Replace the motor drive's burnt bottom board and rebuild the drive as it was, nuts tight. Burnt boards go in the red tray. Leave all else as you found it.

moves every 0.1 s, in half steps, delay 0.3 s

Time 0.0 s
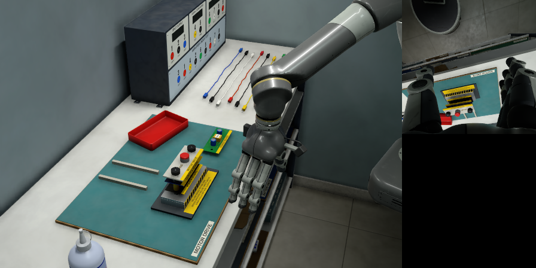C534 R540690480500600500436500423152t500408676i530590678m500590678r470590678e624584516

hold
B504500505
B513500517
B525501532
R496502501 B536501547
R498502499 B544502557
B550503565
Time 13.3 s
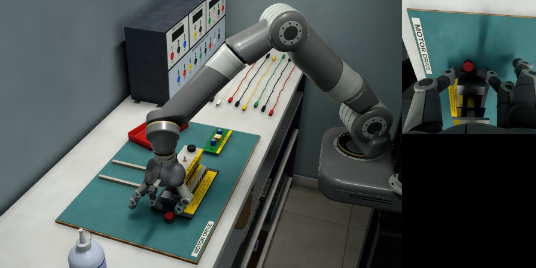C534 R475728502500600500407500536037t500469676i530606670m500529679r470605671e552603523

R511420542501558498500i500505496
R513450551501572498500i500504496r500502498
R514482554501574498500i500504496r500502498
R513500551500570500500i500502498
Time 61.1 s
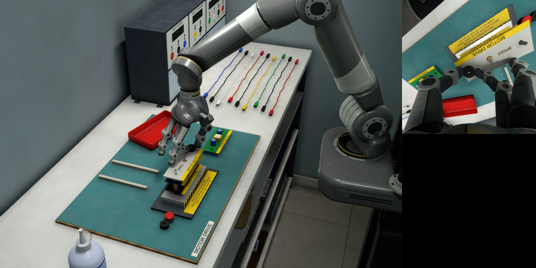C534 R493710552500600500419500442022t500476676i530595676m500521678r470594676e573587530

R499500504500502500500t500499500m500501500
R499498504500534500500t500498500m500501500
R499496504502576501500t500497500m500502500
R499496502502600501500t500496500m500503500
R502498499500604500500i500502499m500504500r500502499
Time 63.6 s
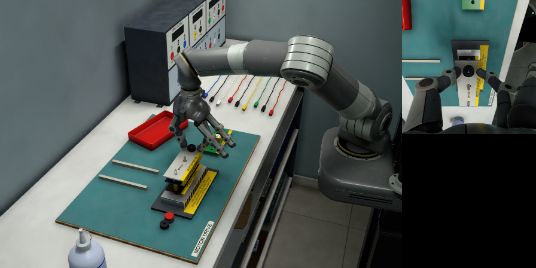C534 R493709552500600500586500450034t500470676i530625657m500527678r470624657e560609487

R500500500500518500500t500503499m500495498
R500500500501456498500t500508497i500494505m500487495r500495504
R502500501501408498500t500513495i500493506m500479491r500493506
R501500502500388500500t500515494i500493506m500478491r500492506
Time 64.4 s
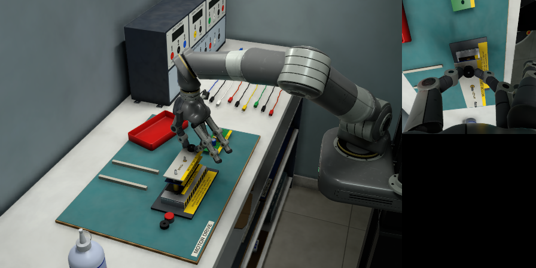C534 R493710552500600500589500454022t500476675i530618663m500521677r470617663e559614483

R502498501500386500500i500492505r500492505
R502498501500386500500i500493504r500492505
R502498501500384500500i500493504r500492505
R502500501498384499500i500494503m500479491r500493504e514474547
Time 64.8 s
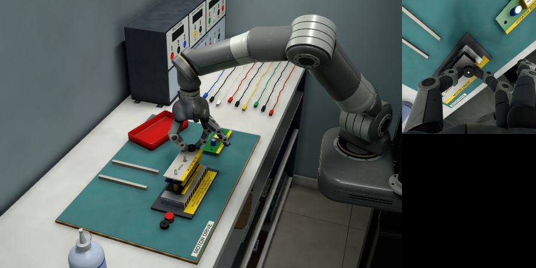C534 R493710552501600500591499541021t500476675i530608670m500520678r470607670e564601496

R501500502498386499500
R501498502500388500500i500496502
R502498501500390500500
R502500501500390500500i500496501r500499500
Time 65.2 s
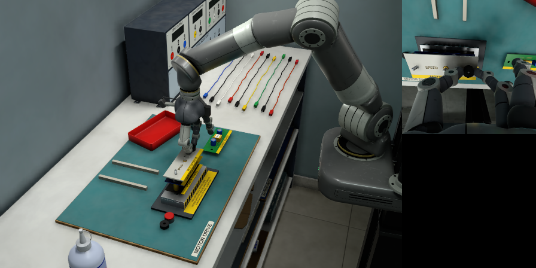C534 R492710552500600500514500599021t500476676i530599674m500520678r470598675e568593510

R501500502498390499500
R501498502499392498500
R501500502501396498500r500498500
R501500502500396500500e507494521
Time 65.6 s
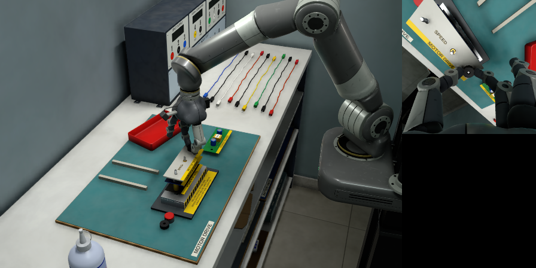C534 R492710552500600500434500575021t500476676i530595676m500520678r470596676e570589520

R501500502500396500500
R501500502501396498500
R501500502499396498500
R501500502498406499500
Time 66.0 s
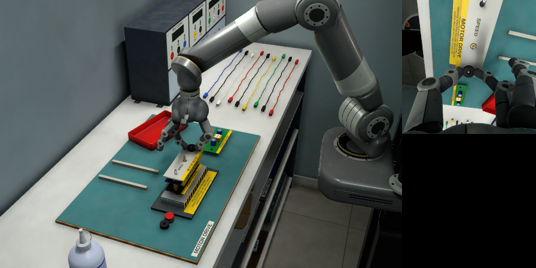C534 R492710552500600501401500513021t500476676i530595676m500520678r470594676e571588524

R501500502500446500500
R501500502500484500500
hold
hold
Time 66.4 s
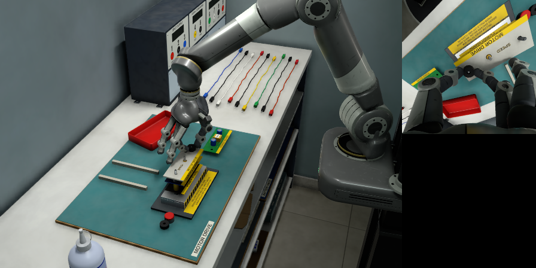C534 R492710552500600500418500442021t500476676i530595676m500521678r470594676e573587530

Rt500510496m500484494
R499500502501510498500t500503499m500495499
R499498502501548498500t500499500m500501500
R501496502500586500500t500498500m500502500
R502498501500602500500t500497500m500503500e495504472
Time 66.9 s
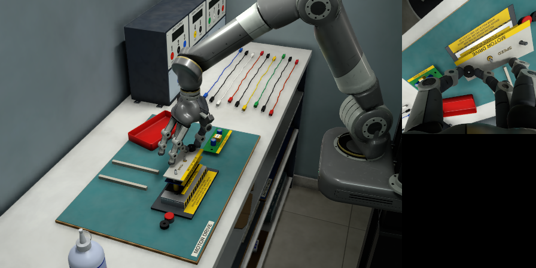C534 R492710552500600500419500441022t500476676i530595676m500521678r470594676e573587530

R502498501500606500500t500496500m500504500
R500500500500606500500i500502499r500502499
R500500500500606500500i500509496r500509496
R502500501500606500500i500515492m500501500r500519490
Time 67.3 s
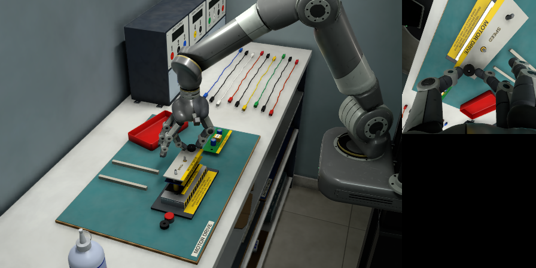C534 R492709552500600500400500492027t500474676i530595676m500524678r470594676e572588526

R502500501500606500500t500499500i500517490m500501500r500517490
R500502500500608500500i500516490r500516490e490512462
R500502500502610501500i500512491r500512491
R501500498502612501500i500510492r500510492
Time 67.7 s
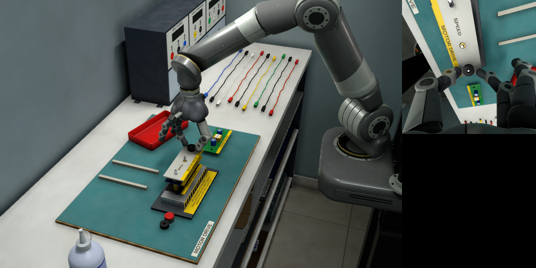C534 R492709552500600500427500568032t500471676i530603672m500527678r470603672e571589520

R502500501500612500500i500507494r500506495
R501500502500614500500r500504497
R500500500500614500500i500503498
R501500498502614501500e483532443
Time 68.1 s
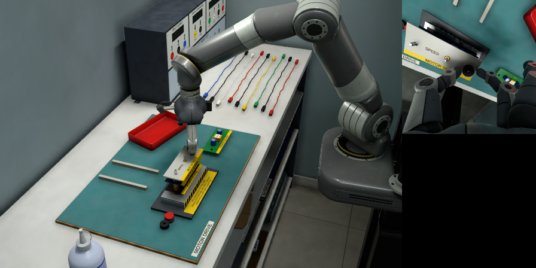C534 R493709552500600500504500600034t500470676i530619661m500527678r470620660e569592512

R501500498502616501500
R501500498500616500500
R500500500500614500500
R499502502500614500500
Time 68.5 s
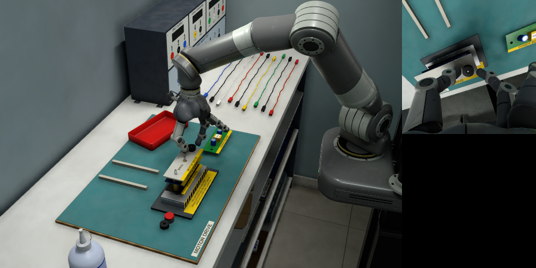C534 R493709552500600500586500551034t500470676i530625656m500527678r470625657e565600498

R500502500500614500500
R500504500500614500500t500505500m500494500
R500504500500614500500
R500502500500600500500t500505500
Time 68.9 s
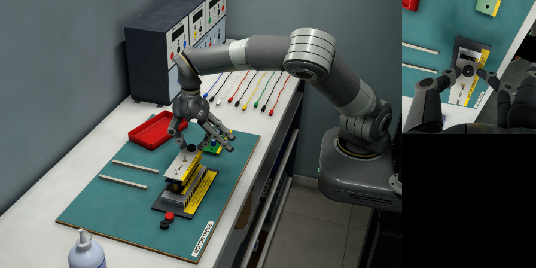C534 R493709552500600500597500475034t500470676i530625657m500527678r470625657e561608488

R500502500500554500500t500505500m500499500e482548474
R500502500500500500500t500503499m500494498
R502502501500442500500t500508497i500496503m500485495r500497503
R502500501498400499500t500513495i500492507m500477491r500493506
